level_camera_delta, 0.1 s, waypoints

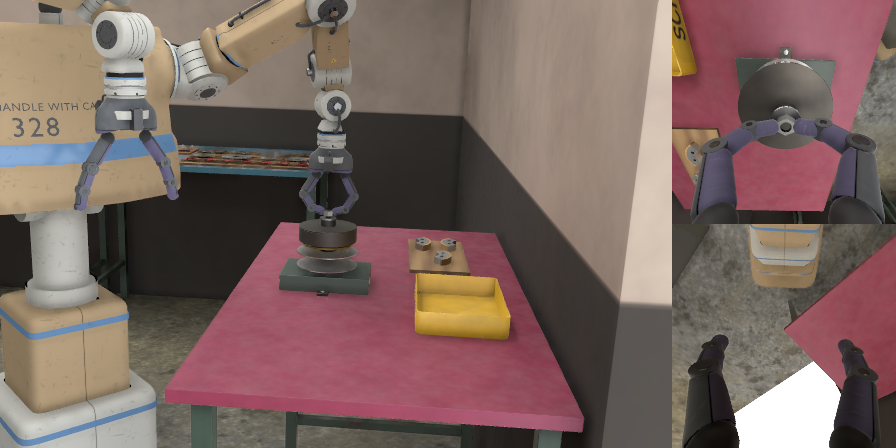R -306 233 1113, 0 100 0, 76 0 65, 126, tips 0 -74 146, 0 74 147. L -3 359 1572, 0 100 0, -100 0 2, 15, tips 0 18 130, 0 -13 131. Base. Camera 513, 1 23 97, 100 -3 0

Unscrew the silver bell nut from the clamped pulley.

R500500501500500500500 L500500501500500500502t500501500i500498500 B500500500
